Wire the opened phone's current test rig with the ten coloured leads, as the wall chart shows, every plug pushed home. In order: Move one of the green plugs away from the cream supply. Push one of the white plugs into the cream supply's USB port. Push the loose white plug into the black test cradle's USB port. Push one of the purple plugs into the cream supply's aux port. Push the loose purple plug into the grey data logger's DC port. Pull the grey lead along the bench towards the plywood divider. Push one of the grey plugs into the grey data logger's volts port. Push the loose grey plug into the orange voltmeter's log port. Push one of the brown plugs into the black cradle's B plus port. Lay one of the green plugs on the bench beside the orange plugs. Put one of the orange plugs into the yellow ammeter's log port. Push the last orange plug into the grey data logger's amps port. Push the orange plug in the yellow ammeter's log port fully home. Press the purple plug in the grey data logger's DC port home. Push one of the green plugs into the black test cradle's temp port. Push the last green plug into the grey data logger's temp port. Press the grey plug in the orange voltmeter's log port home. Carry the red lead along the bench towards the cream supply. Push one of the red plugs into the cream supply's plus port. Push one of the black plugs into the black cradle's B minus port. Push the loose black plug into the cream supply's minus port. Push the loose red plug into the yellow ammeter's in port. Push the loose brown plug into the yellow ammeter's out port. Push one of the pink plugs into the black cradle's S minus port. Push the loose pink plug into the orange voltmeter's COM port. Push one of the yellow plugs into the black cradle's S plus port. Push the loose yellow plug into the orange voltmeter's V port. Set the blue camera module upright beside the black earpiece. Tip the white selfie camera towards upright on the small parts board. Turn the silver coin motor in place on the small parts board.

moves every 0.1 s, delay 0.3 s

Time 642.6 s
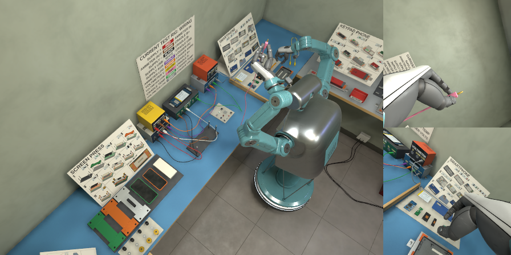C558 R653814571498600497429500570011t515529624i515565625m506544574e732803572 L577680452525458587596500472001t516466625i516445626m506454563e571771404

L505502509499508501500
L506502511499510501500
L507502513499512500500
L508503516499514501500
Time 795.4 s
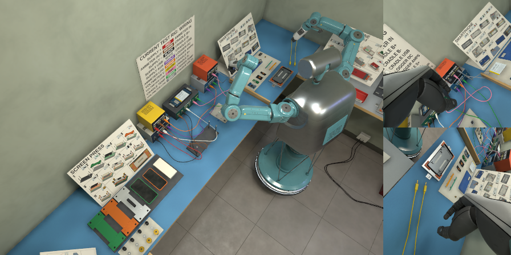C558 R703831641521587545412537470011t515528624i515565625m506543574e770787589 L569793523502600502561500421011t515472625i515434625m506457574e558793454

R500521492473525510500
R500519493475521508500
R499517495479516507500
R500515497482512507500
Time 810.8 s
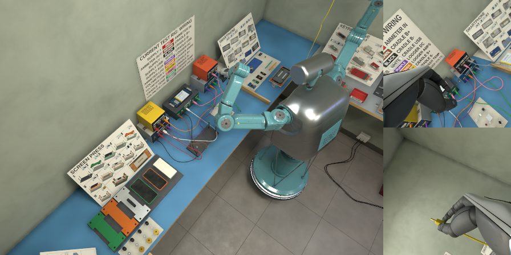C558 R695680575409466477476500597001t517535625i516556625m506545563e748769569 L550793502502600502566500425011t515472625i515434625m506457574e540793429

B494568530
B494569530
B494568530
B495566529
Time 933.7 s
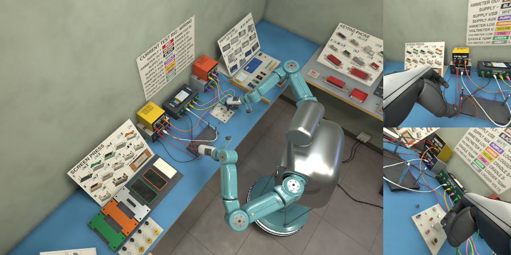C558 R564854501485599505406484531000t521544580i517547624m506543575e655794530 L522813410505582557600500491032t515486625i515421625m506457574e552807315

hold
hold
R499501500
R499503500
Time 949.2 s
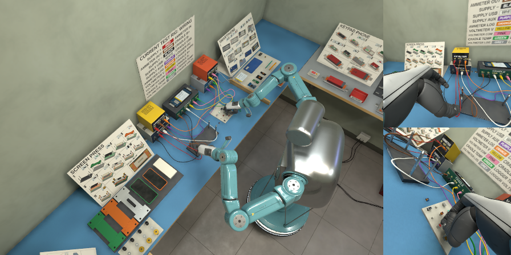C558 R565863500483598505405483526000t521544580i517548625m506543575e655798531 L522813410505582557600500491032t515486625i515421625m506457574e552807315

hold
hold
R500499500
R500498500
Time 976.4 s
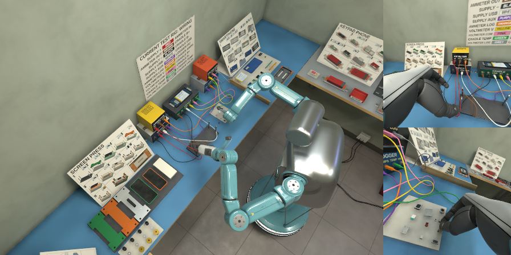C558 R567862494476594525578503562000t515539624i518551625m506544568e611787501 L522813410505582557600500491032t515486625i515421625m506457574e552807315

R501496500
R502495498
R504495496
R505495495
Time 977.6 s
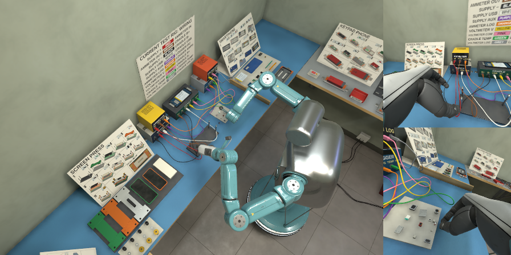C558 R570859492476594525578504562000t515539624i517551625m506544568e612785502 L522813410505582557600500491032t515486625i515421625m506457574e552807315

R500500501
R498501503
R497503505
R497504506
R498504506
R498504505
R498504504
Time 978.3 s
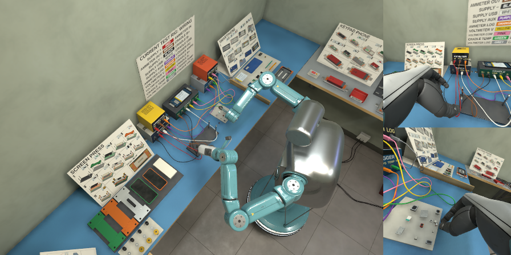C558 R569860493476594525578503562000t515539624i517550625m506544568e612786502 L522813410505582557600500491032t515486625i515421625m506457574e552807315

R498504502
R499504501
R500504500
R500503500
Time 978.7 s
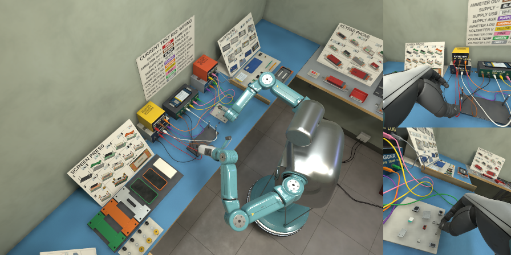C558 R569861495476594525578504562000t515539624i517550625m506544568e612787503 L522813410505582557600500491032t515486625i515421625m506457574e552807315

R499502500
R498501499
R498500499t500503499
R498499499i501496499
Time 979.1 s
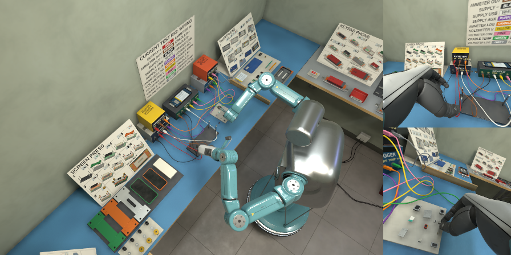C558 R568863495476594525578504562000t515539624i517550625m506544568e612788502 L522813410505582557600500491032t515486625i515421625m506457574e552807315

R497499498t500504499i500497499
R497499498
R497500498t501504499i500497499
R497500498t501505499i500497499
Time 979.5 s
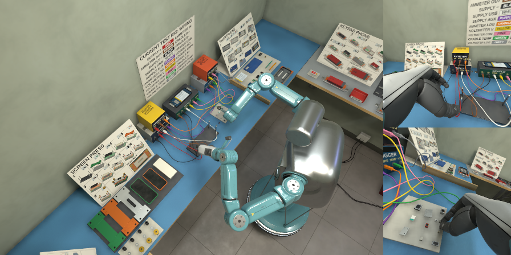C558 R567862495476594525578504562000t515539624i517550625m506544568e611788502 L522813410505582557600500491032t515486625i515421625m506457574e552807315

hold
hold
Ri501496499
Rt501506499
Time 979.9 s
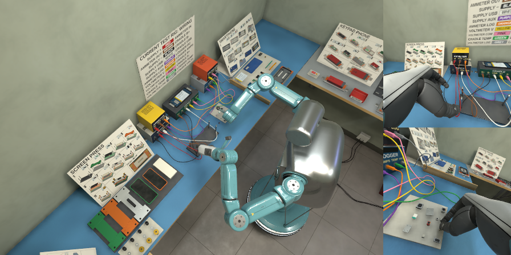C558 R566862494476594525578503562000t515539624i517550625m506544568e610788501 L522813410505582557600500491032t515486625i515421625m506457574e552807315

R500498500t501504499i501497499
R500497500
R501496499
R501496498
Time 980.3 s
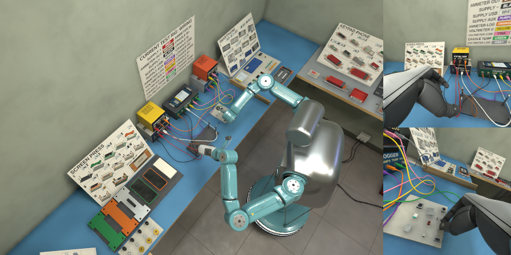C558 R566862494476594525578503562000t515539624i517550625m506544568e611788501 L522813410505582557600500491032t515486625i515421625m506457574e552807315

R502495497i500497499
R504496495
R506497494
R506499494
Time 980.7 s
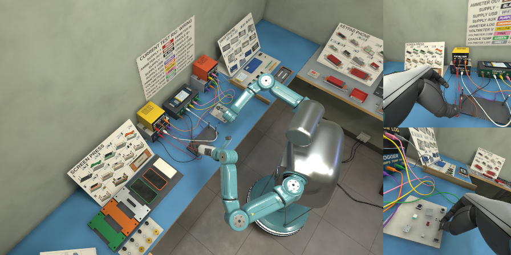C558 R566861493476594525578504562000t515539624i517551625m506544568e611787501 L522813410505582557600500491032t515486625i515421625m506457574e552807315

R505500495
R503501497
Rt500503499
hold
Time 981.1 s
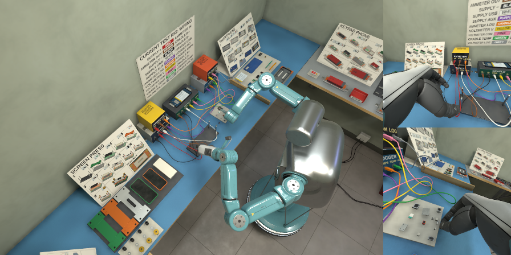C558 R569860491476594525578504562000t515540624i517551625m506544568e611786501 L522813410505582557600500491032t515486625i515421625m506457574e552807315

R500500499
Ri501497499
hold
hold
R500501501
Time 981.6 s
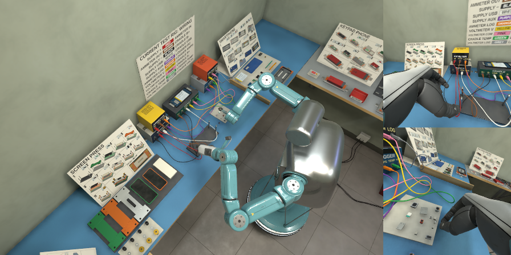C558 R569860490476594525578504562000t515540624i517551625m506544568e611786501 L522813410505582557600500491032t515486625i515421625m506457574e552807315

R500502501499499501500
R499503502497498503500
R498504502496498505500t500502499
R497505502496498505500i500497499
R497505502496498505500
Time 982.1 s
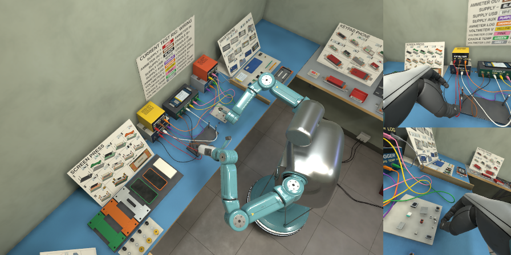C558 R569860491475594524578505563000t515540624i518551626m506544568e612786502 L522813410505582557600500491032t515486625i515421625m506457574e552807315

R498504502497498504500
R499503502498499503500
R499502502
R499501502
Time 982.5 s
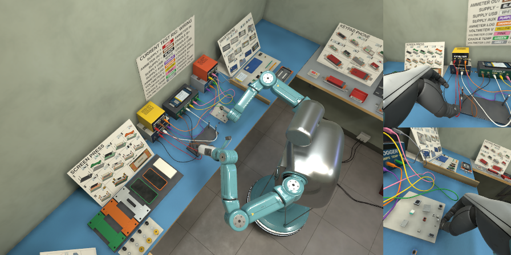C558 R568862491467593518575514564000t515539624i517551625m506544568e615787505 L522813410505582557600500491032t515486625i515421625m506457574e552807315

R499500502
R499500502
R499500502
R499500502t501503499
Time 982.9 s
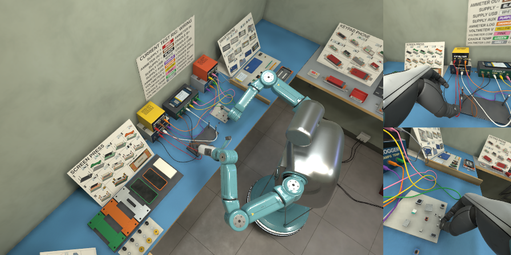C558 R567863492466593516575516565000t515539624i517551625m506544568e615787506 L522813410505582557600500491032t515486625i515421625m506457574e552807315

R499499502
R499499502
R499499502
R498500502
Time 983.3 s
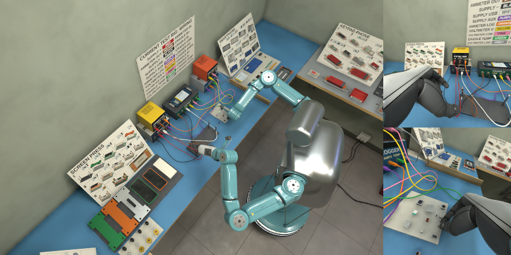C558 R567863493466593516575516565000t515539624i517551625m506544568e615787506 L522813410505582557600500491032t515486625i515421625m506457574e552807315

R498500502
R499500502
R499499502
R499499502
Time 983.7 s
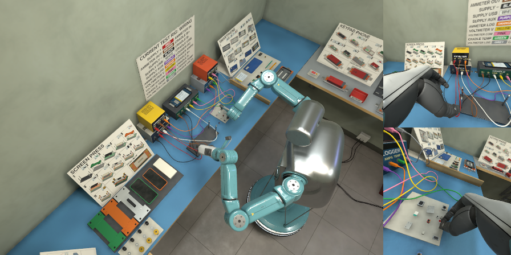C558 R566863494466593516575516565000t515539624i517551625m506544568e615787506 L522813410505582557600500491032t515486625i515421625m506457574e552807315

R500499501
R500498500
R501496499
R501494497t500502499
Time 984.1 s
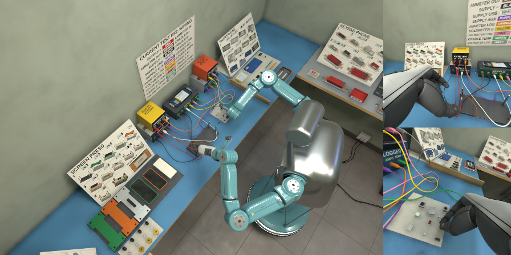C558 R566862494466593516575516565000t515539624i517551625m506544568e616787507 L522813410505582557600500491032t515486625i515421625m506457574e552807315

R503494495
R504495493
R504496492
R504497492
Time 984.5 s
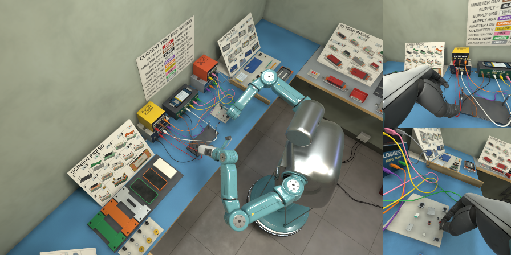C558 R566860494466593516575516565000t515539624i517551625m506544568e616786507 L522813410505582557600500491032t515486625i515421625m506457574e552807315

R504498493
R503498495
R502499497
hold
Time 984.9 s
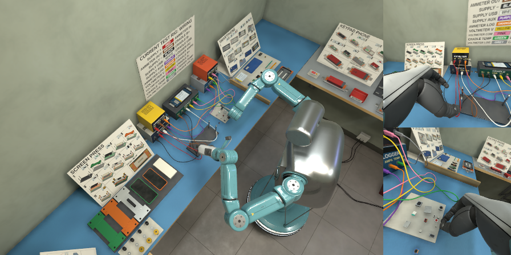C558 R568859490466592516575516565000t515539624i517551625m506544568e616785506 L522813410505582557600500491032t515486625i515421625m506457574e552807315

hold
R504493500501498499500
R509484501502496497500t501498500i500503500m500500501
R515473502503494496500t500486501i498517502m500500504
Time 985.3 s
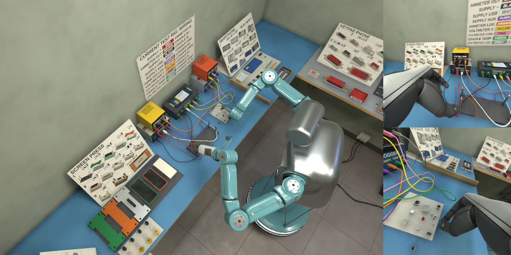C558 R569859489466592516575516565000t515539624i517551625m506544568e616784506 L522813410505582557600500491032t515486625i515421625m506457574e552807315

R520467505504492495500t500476501i498525502m500500506
R525465511505489496500t500477500i498526500e525467507
R529467518504486497500e537463512
R532468524503484498500
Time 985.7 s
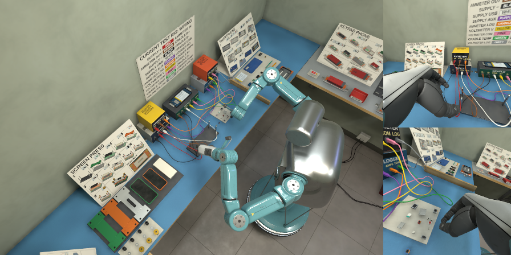C558 R573850490468593517571511570004t515532624i516559627m506544570e620778508 L522813410505582557600500491032t515486625i515421625m506457574e552807315

R533470527502482498500t500498500
R533471528502481498500
R533471527502481499500
R532471527502482499500i500499500
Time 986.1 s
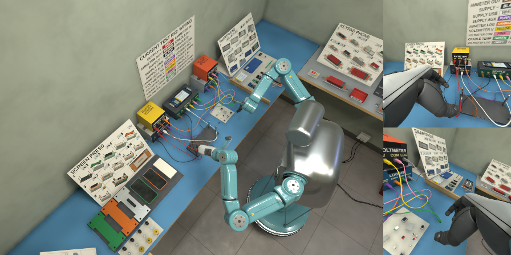C558 R586836498468593515554505584033t515514624i515580626m506544574e639767516 L522813410505582557600500491032t515486625i515421625m506457574e552807315

R530473525502483499500t500501500
R524479520502487499500e548525514
R516486514502491499500
R508493507501495499500
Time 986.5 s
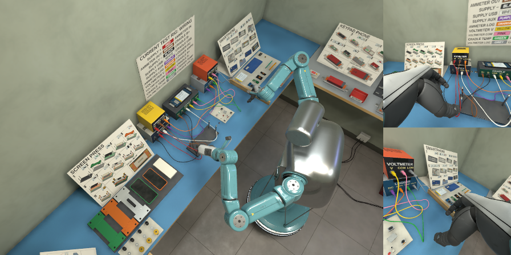C558 R600824509466594508529502596034t515513624i515580626m506544574e668771525 L522813410505582557600500491032t515486625i515421625m506457574e552807315

hold
hold
hold
hold
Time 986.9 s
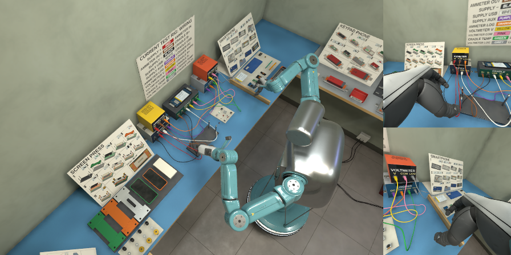C558 R606819514466594506518500598033t515514624i515580626m506544574e676777528 L522813410505582557600500491032t515486625i515421625m506457574e552807315

hold
hold
hold
hold
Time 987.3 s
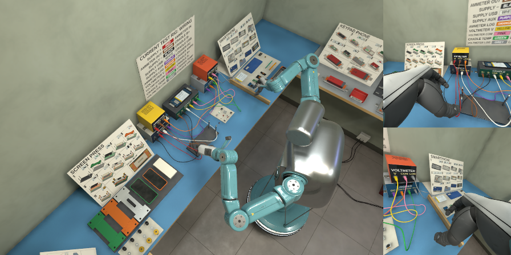C558 R606819514466594506518500598033t515514624i515580626m506544574e676777528 L522813410505582557600500491032t515486625i515421625m506457574e552807315

hold
hold
hold
hold
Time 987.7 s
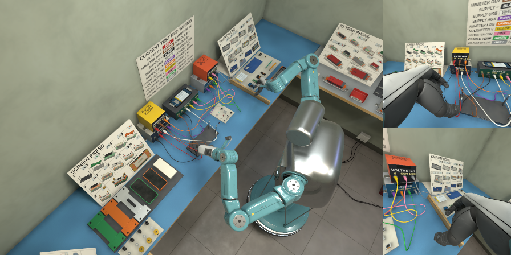C558 R606819514466594506518500598033t515514624i515580626m506544574e676777528 L522813410505582557600500491032t515486625i515421625m506457574e552807315

hold
hold
hold
hold
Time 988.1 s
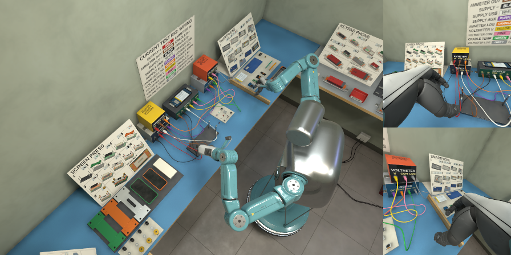C558 R606819514466594506518500598033t515514624i515580626m506544574e676777528 L522813410505582557600500491032t515486625i515421625m506457574e552807315

done
